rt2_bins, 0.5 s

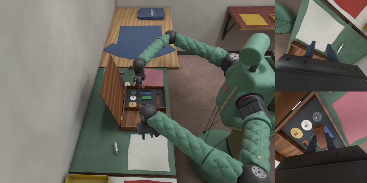R 765 -135 111, 1 -1 -100, -37 -93 1, 29. L 695 379 201, 0 0 -100, 94 34 0, 38. Base. Camera 689 1015 1189, 6 -71 -70, -100 -5 -3

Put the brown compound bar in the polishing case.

0 94 206 115 128 129 195 210 128 128 128 128 128 128 166 128 128 128
